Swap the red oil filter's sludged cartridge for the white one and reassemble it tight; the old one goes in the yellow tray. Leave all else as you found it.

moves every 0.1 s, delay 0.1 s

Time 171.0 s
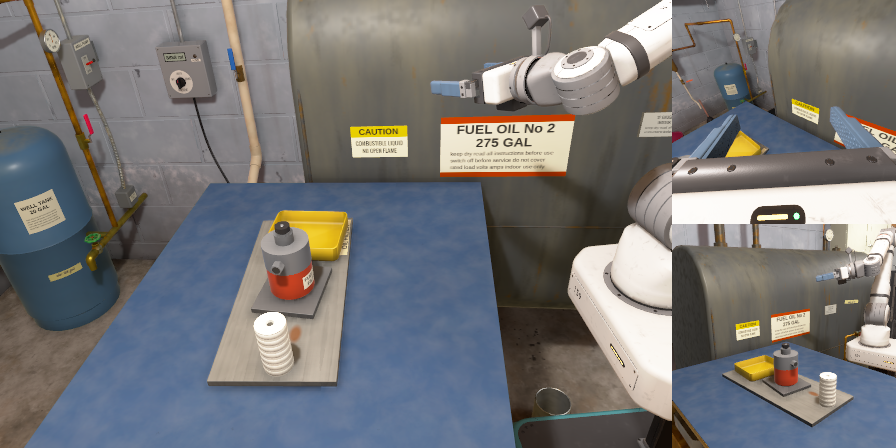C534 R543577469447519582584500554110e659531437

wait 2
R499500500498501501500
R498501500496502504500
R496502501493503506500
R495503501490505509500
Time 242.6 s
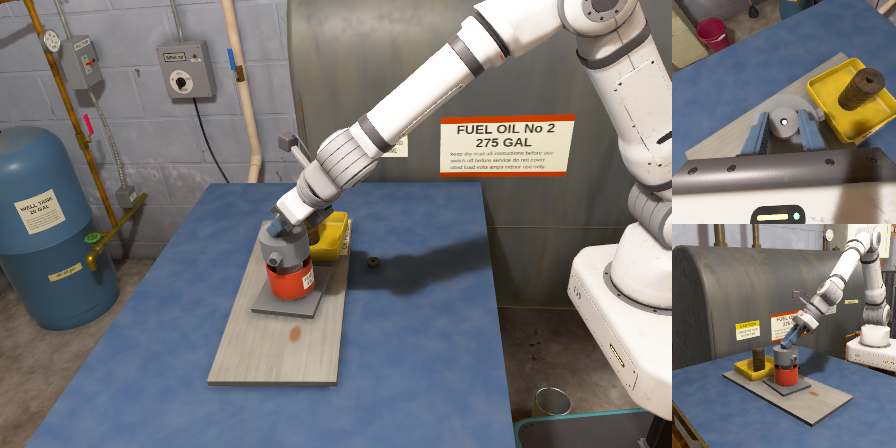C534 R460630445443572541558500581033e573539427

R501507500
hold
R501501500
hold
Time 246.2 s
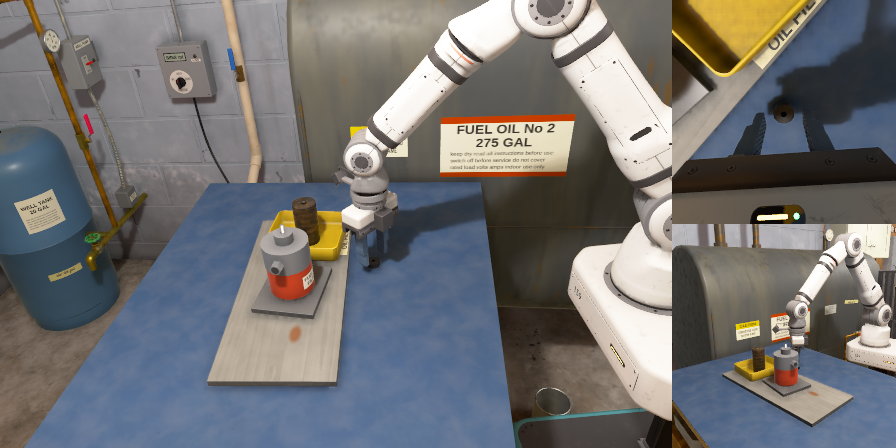C534 R501666464500600500572499570040e567544446

R501506500
hold
R500500500
R500500500500500500461
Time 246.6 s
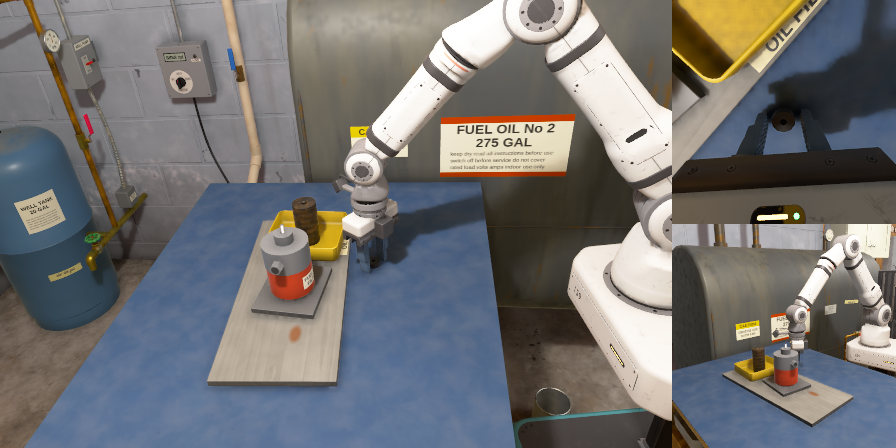C534 R501669464500600500572499570039e565545447

hold
hold
hold
hold
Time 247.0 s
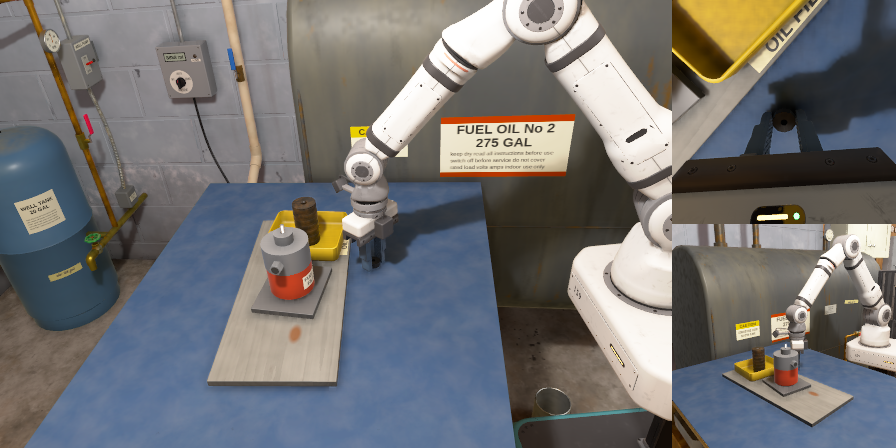C534 R501669464500600500572499570027e565545447

hold
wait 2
R499486499500497500500
R496471498500494500500
R490459495500491500500
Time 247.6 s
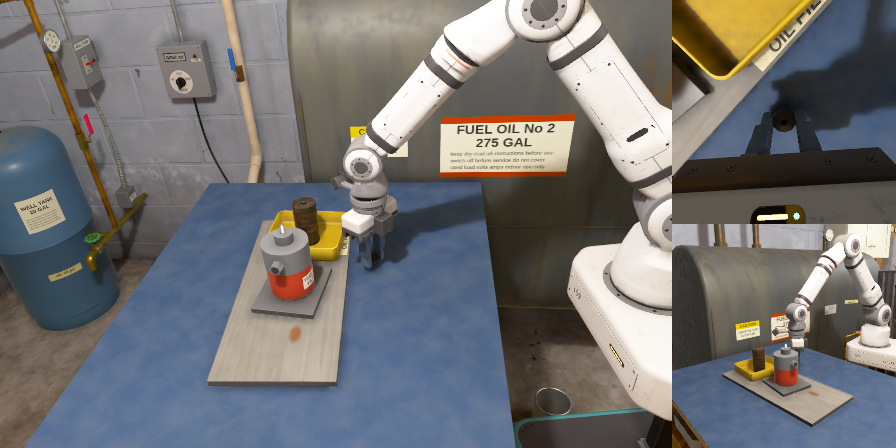C534 R501665464500600500569499572026e566544446

R483455492500490500500
R476456489500490500500
R472458487500490500500
R469461486500491500500
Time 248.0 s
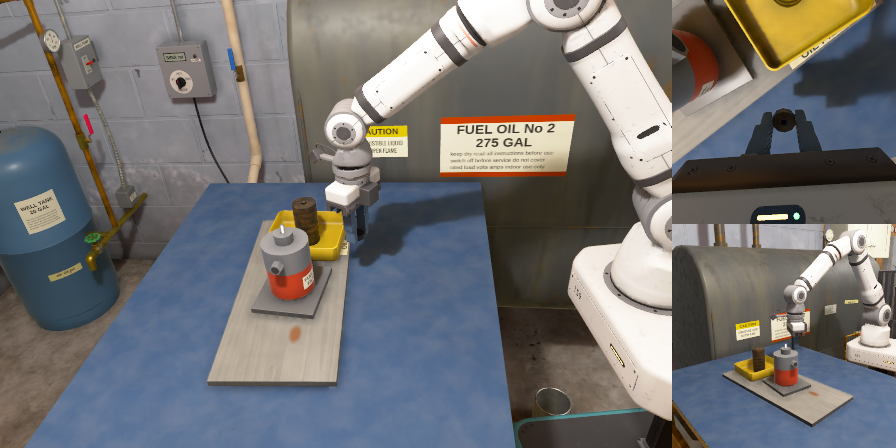C534 R491644459500600501557499582026e571540442

R467463485500492500500
R465465485500492500500
R464465484499492500500
R464466484499492500500
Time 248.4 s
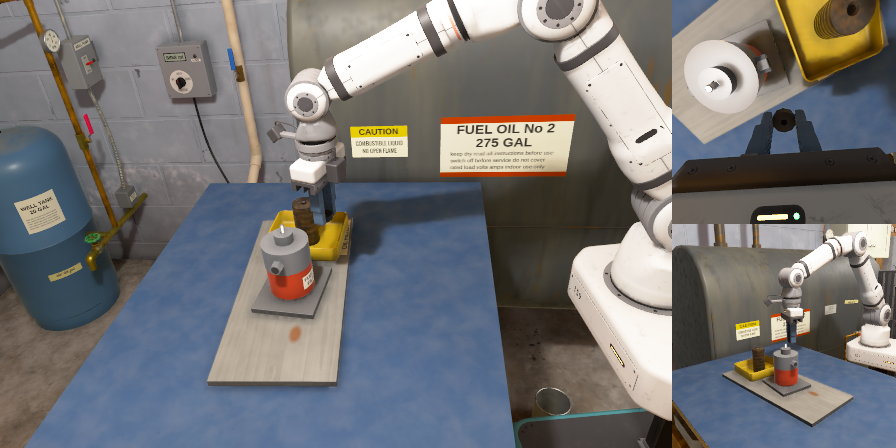C534 R478630453501600501548499588026e567542440

R464468484500492500500
R468474486500492500500
R475482489500492501500
R485491494500493501500
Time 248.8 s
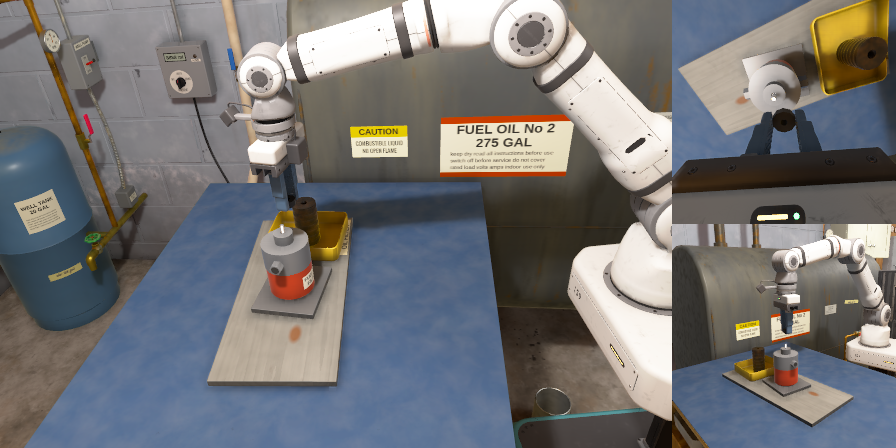C534 R464618446501600501537499593026e558550437

R494498497500494500500
hold
R500501500
hold
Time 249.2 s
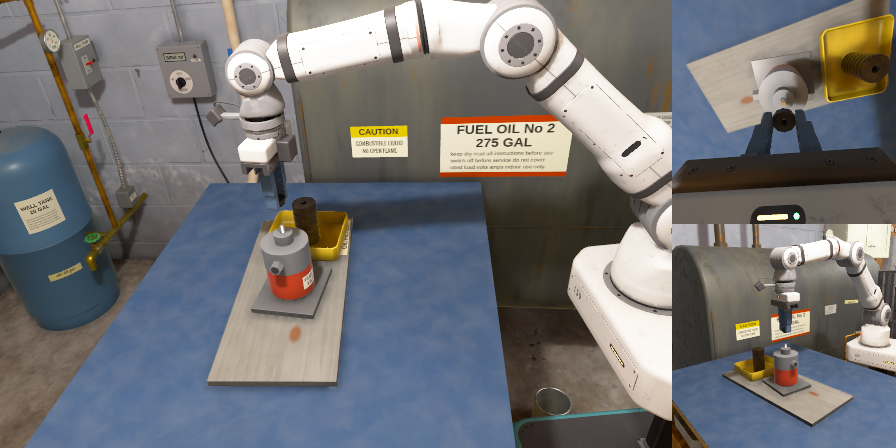C534 R462617445501600501530499595026e554553436

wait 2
R500511500
R500522500
R500524500
R500518500
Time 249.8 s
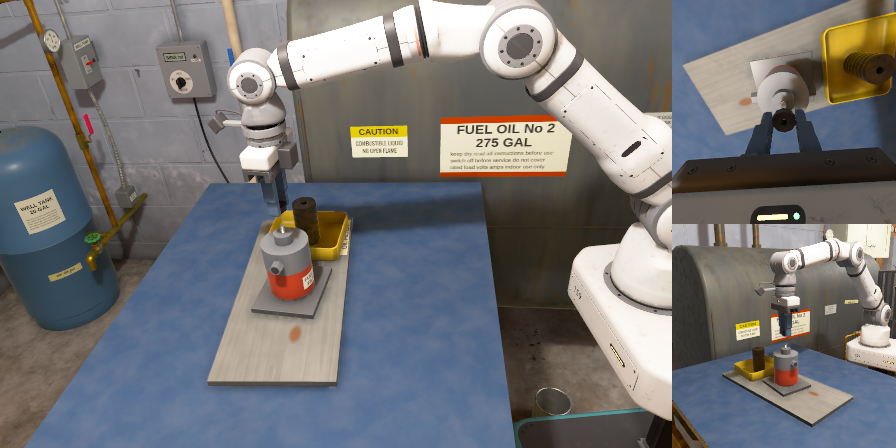C534 R462623445501600501530499595026e554554437

R501513500
R500510500
R500509500
R500508500
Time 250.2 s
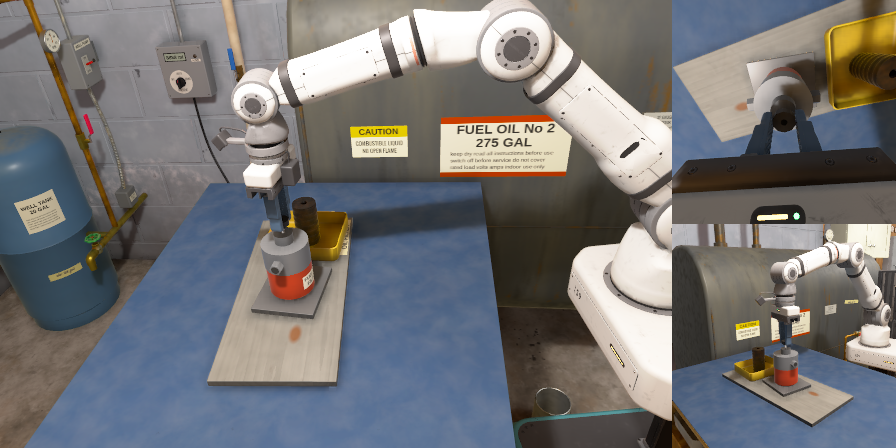C534 R462628445501600501530499595026e553554437

hold
hold
R500501500500523500500
R500501500500546500500
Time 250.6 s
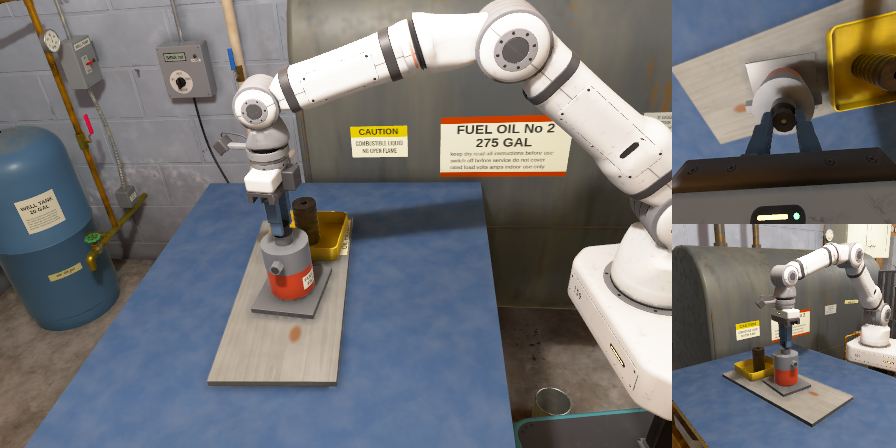C534 R462630445501600501530499595026e553554437

R500502500500555500500
R500502500500556500500
R500501500500556500500
R500501500500556500500
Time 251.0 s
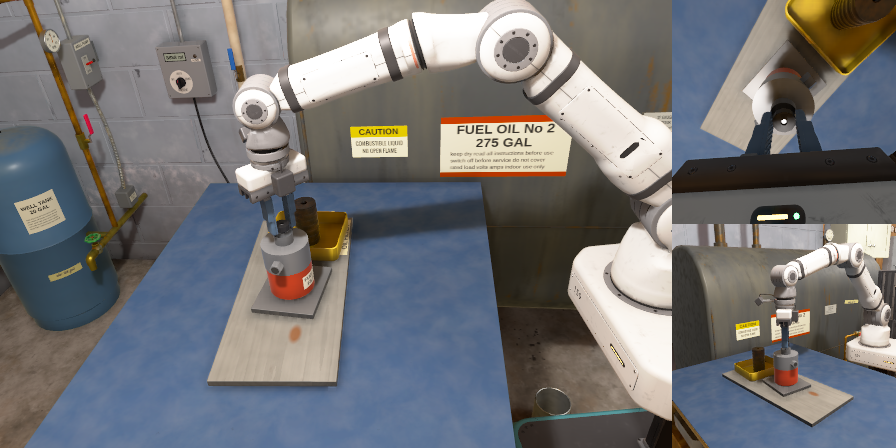C534 R462630445500600501587499550026e553554437

R500501500500557500500
R500501500500557500500
R500501500500556500500
R500501500500556500500
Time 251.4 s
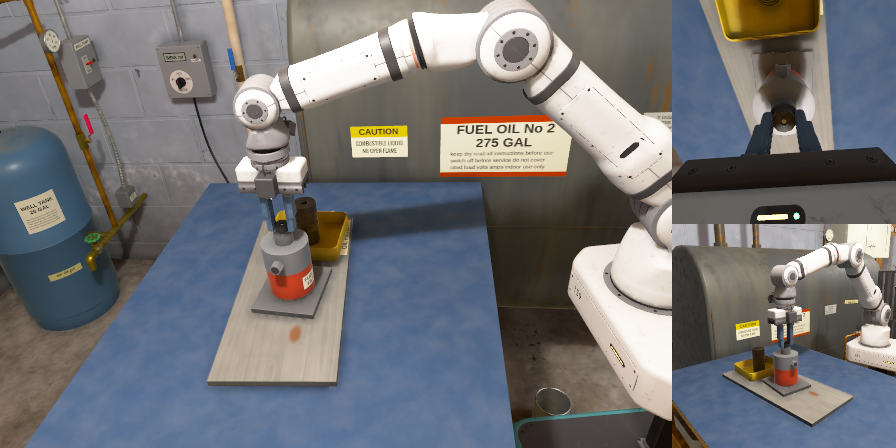C534 R462630445500600501595500470026e553554437

R500501500500556500500
R500502500500556500500
R500502500500556500500
R500502500500557500500
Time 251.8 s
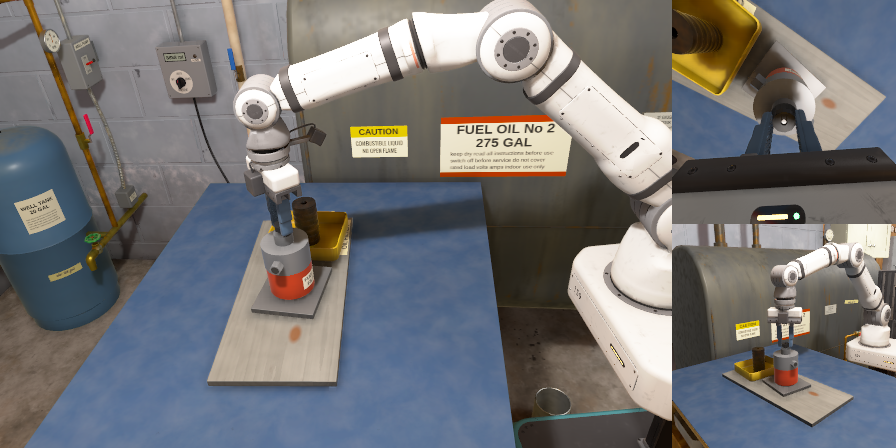C534 R462630445500600501543500410026e553554437

R500501500500557500500
R500501500500556500500
R500501500500556500500
R500501500500556500500
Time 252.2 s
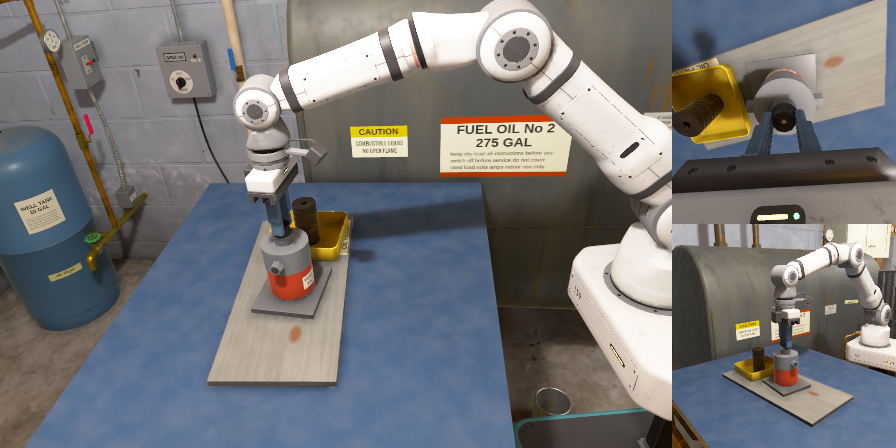C534 R462630445500600501462501407026e553554437

R500501500500556500500
R500502501500557500500
R500502501500557500500
R500502501500556500500
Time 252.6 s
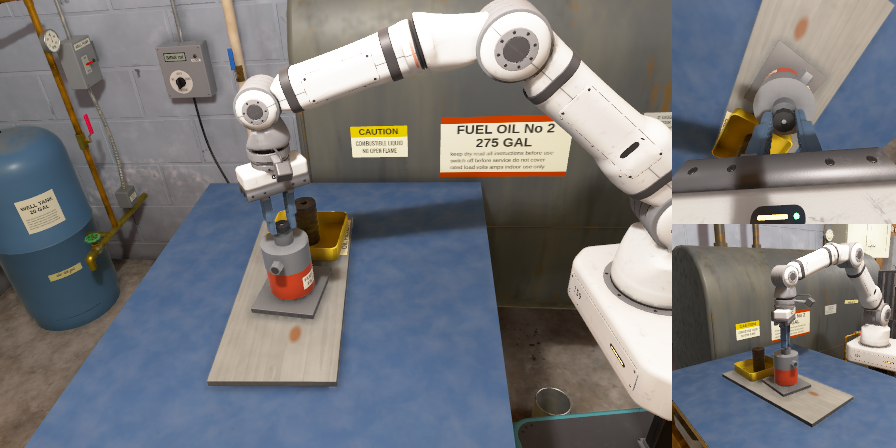C534 R462630445500600501403500475026e553554437

R500501501500556500500
R500501501500556500500
R500501501500556500500
R500501501500557500500
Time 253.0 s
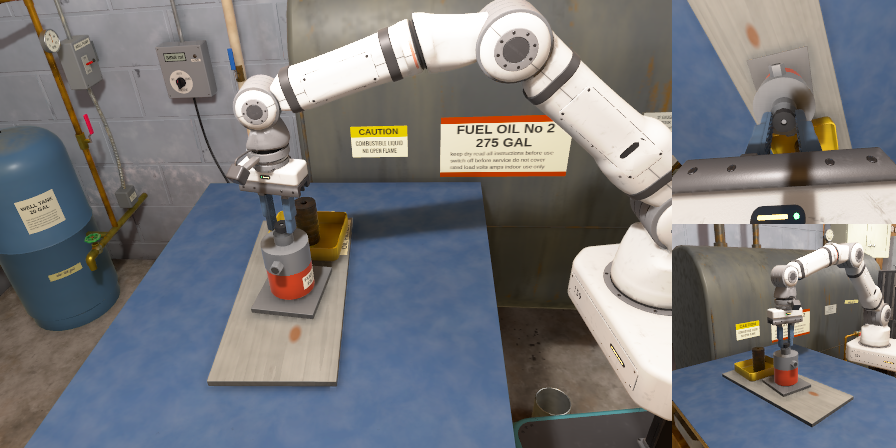C534 R462630445500600501411500545026e553554437

R500501501500557500500
R500502500500552500510
R500501500500533500500
R500501500500513500500
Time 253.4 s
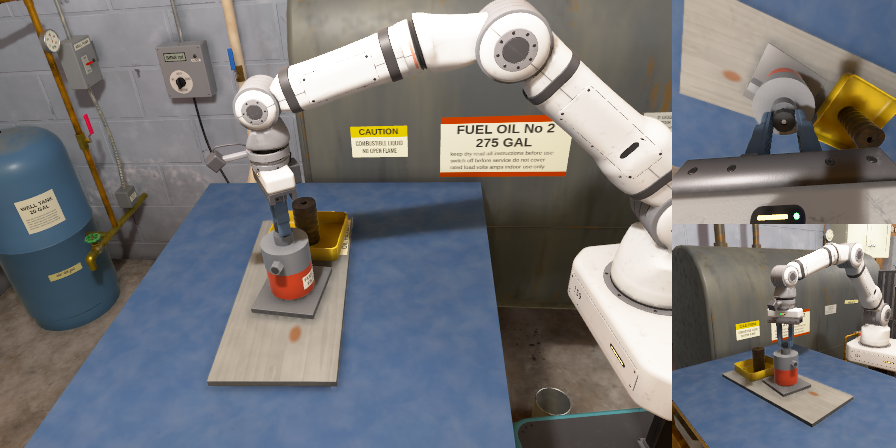C534 R462630445500600501471499596029e553554437

hold
hold
hold
R501500500500477500500
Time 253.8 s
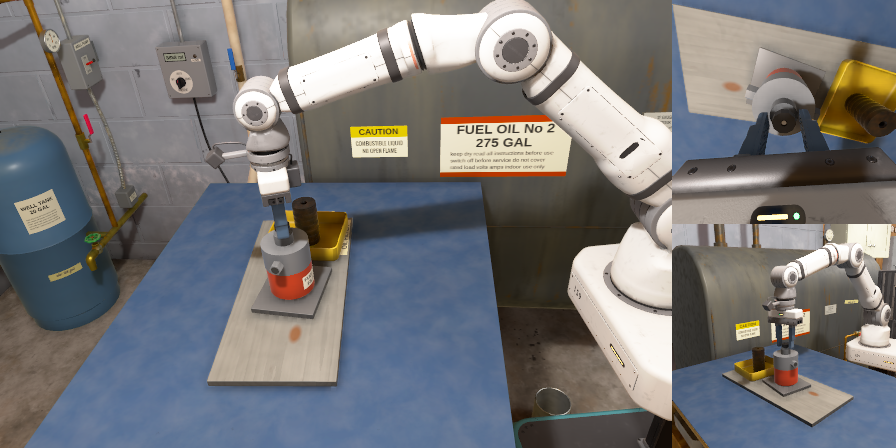C534 R462631445500600501483499598036e553554437

R501500500500454500500
R500499500500445500500
R500499500500444500500
R500500500500444500500
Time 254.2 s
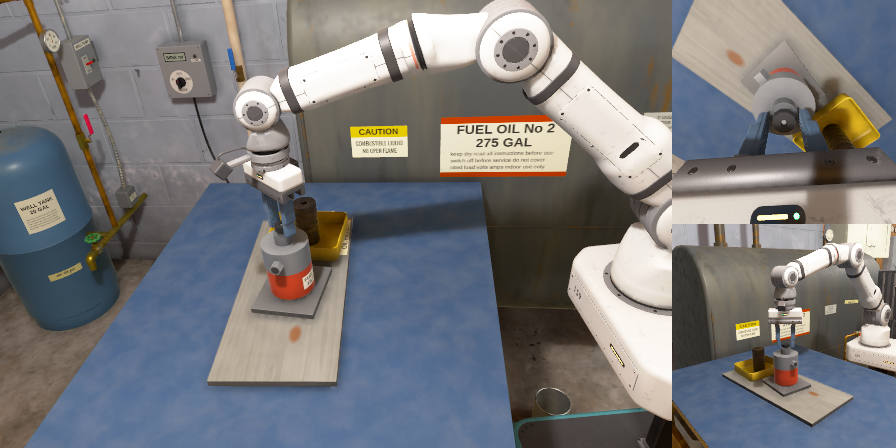C534 R462631445500600501420500560036e553554437

R500500500500444500500
R500500500500444500500
R500499500500445500500
R501499500500445500500
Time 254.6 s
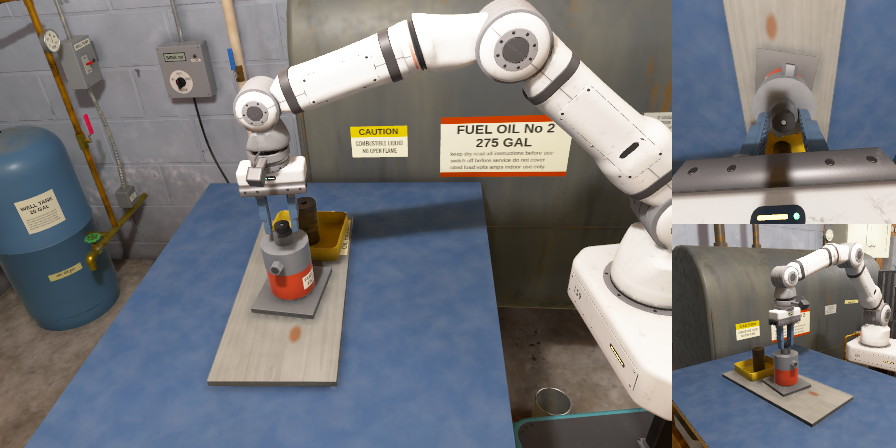C534 R462631445500600501400500492036e553554437

R501499500500444500500
R500500500500444500500
R500500500500445500500
R500500500500445500500
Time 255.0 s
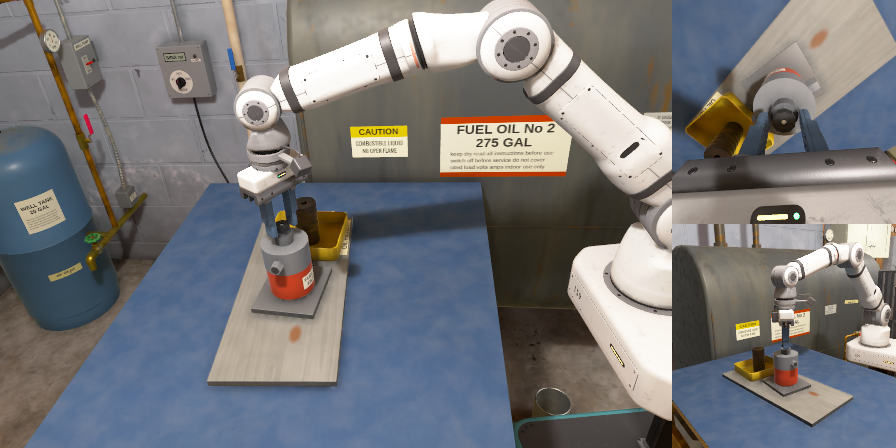C534 R462631445500600501438500421036e553554437

R500499500500444500500
R500499500500444500500
R500500500500444500500
R501500500500444500500
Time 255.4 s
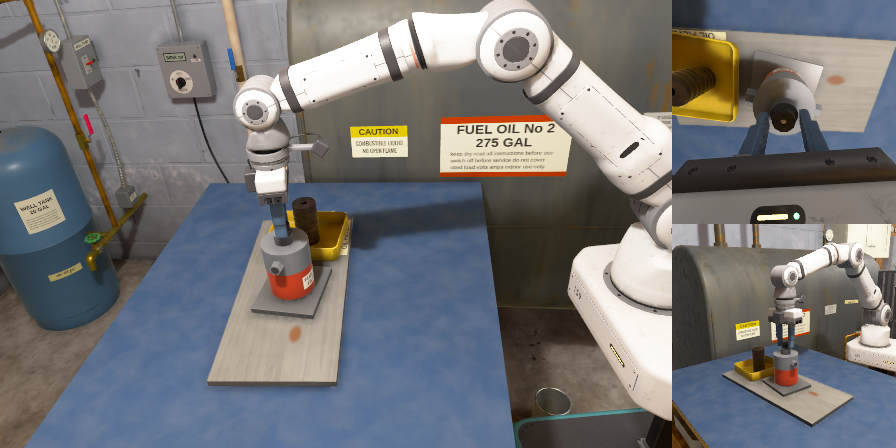C534 R462631445500600500516500401036e553554437

R501500500501445500500
R500499500501445500500
R500499500500444500500
R500500501500444500500
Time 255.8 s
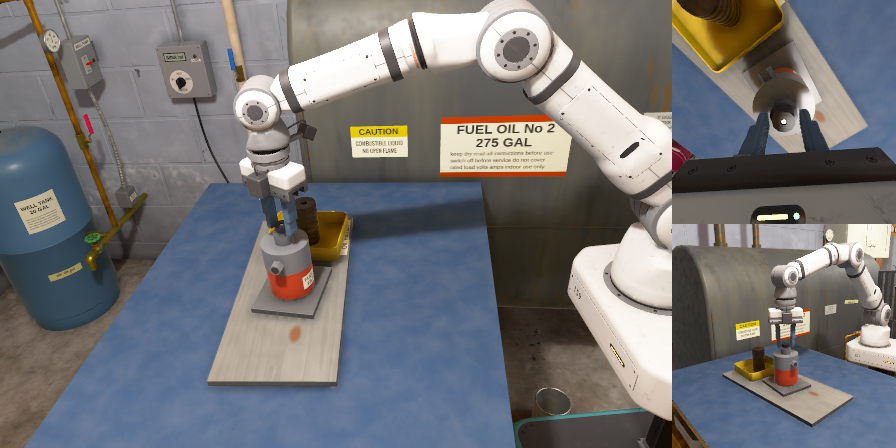C534 R462630445500600501589500454036e553554437

R501500501500445500500
R500499500500445500500
R500499499500444500500
R500500500500444500500
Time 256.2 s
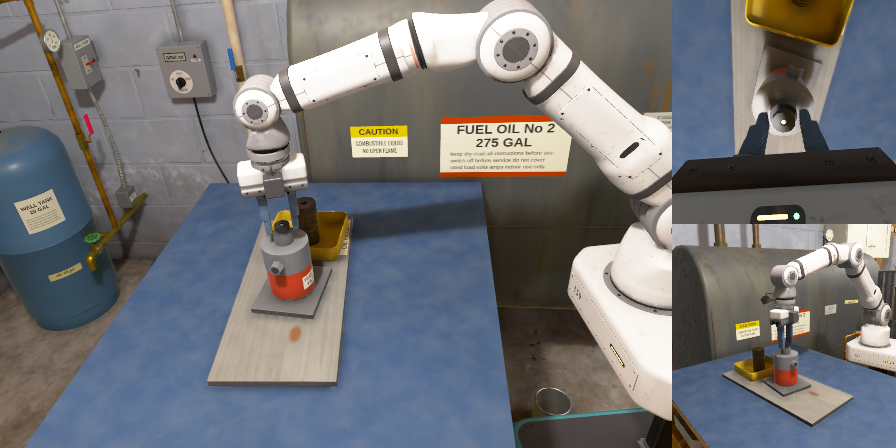C534 R462630445500600501597499524036e553554437

R500500500500444500500
R500500500500444500500
R500500500500448500500
R501499500500468500500
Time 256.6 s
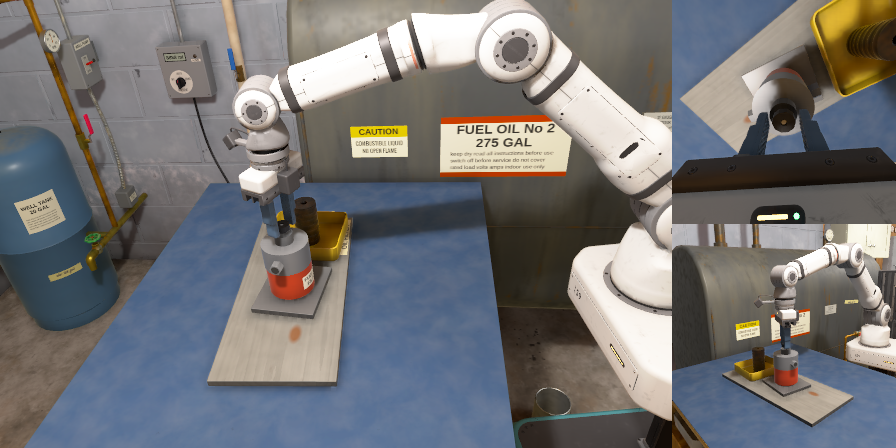C534 R462630445501600501547499588036e553554437

R501499500500488500500
hold
R500500500500500500464
hold
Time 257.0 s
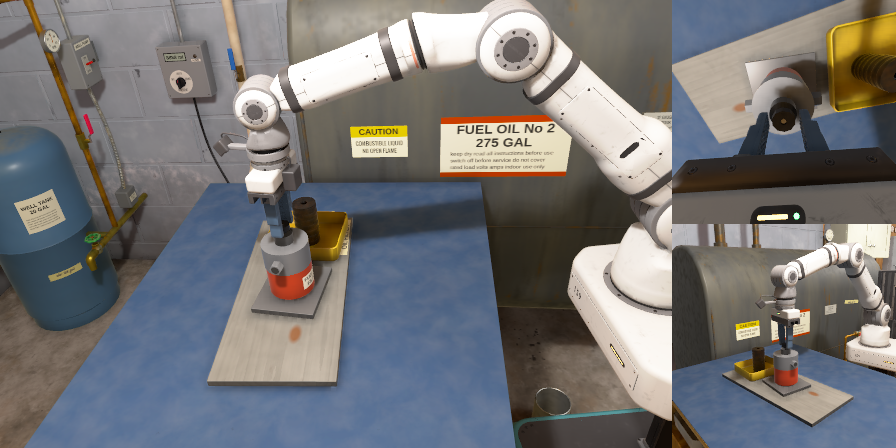C534 R462630445501600501529499596036e553554437

hold
hold
hold
hold
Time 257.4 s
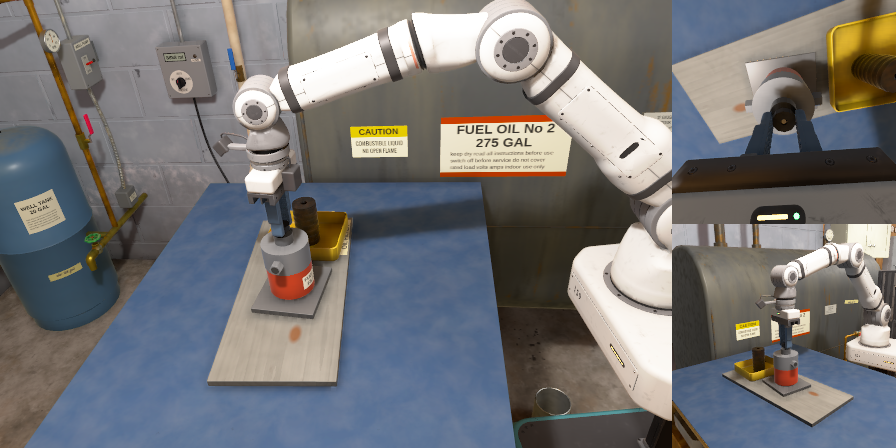C534 R462630445501600501529499596026e553554437

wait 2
R500500500500524500500
R500500500500547500500
R500500500500555500500
R500500500500555500500
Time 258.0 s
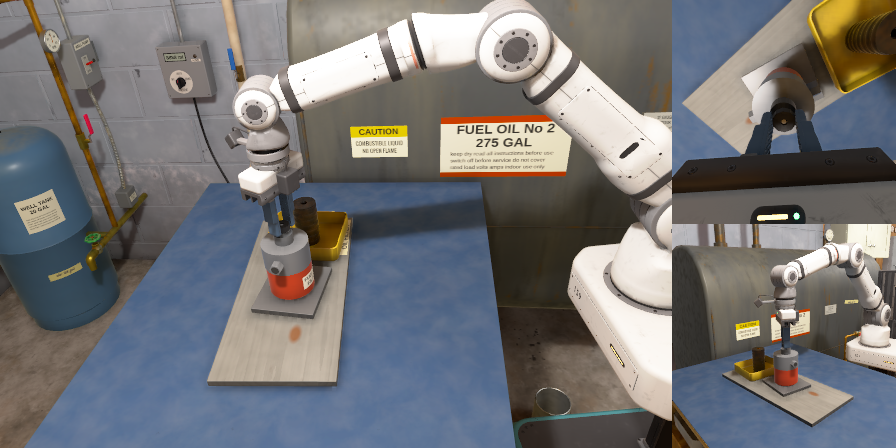C534 R462630445501600501568499574026e553554437

R500500500500555500500
R500500500500555500500
R500500501500556500500
R500500501500556500500
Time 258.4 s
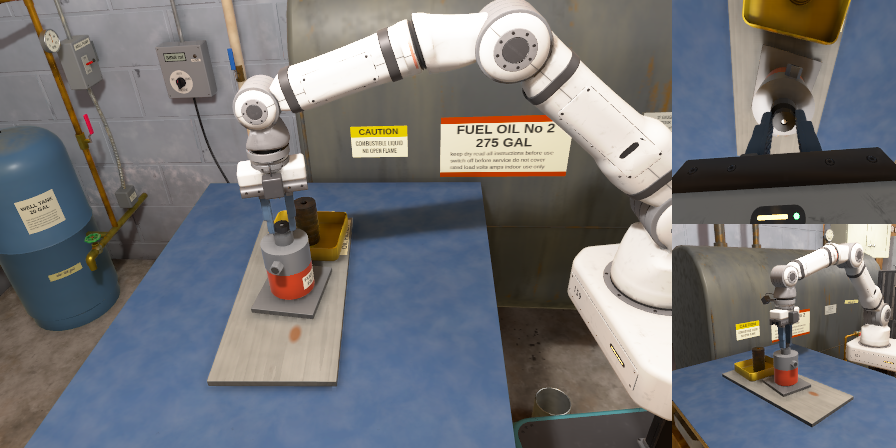C534 R462630445501600500600499501026e553554437

R500500501500556500500
R500500501500556500500
R501500500500556500500
R501500500500555500500
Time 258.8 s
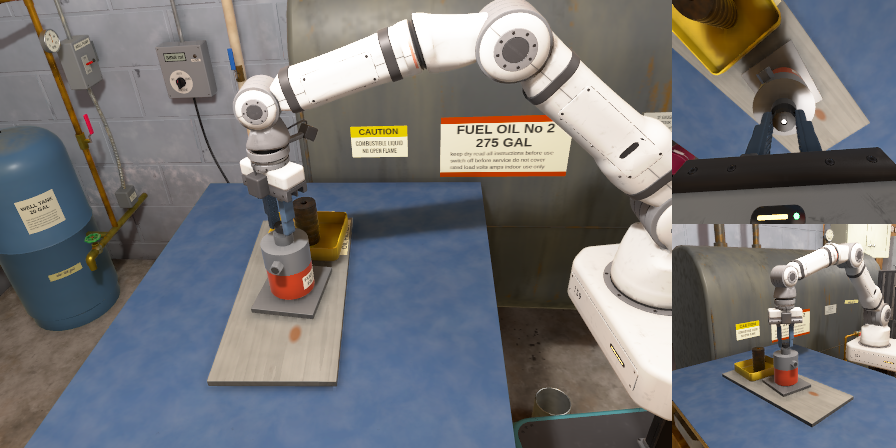C534 R462630445500600500568500426026e553554437

R501500500500555500500
R501500500500556500500
R501500500500556500500
R501500500500556500500
